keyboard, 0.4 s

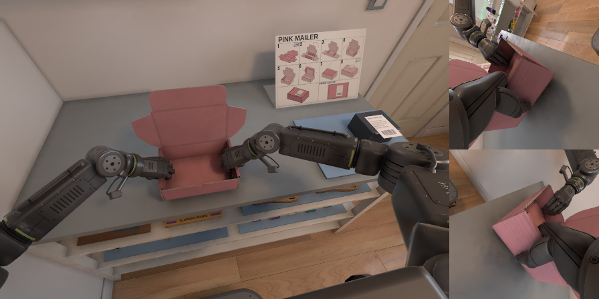R 25 582 398, -7 95 31, -97 2 -25, 4, tips 12 28 105, 19 45 105, 3 46 104, -11 44 102, -22 44 91. L -202 573 355, -7 94 34, -99 -2 -13, 5, tips 13 -34 103, 17 -52 104, 3 -52 103, -10 -52 102, -23 -53 91. Base. Head -11 50. Camera 623, 0 77 64, 100 0 0

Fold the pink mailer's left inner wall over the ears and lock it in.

R> a2 x4 L> a2 x5 index 0 -1 0 B -1 -22 0.9
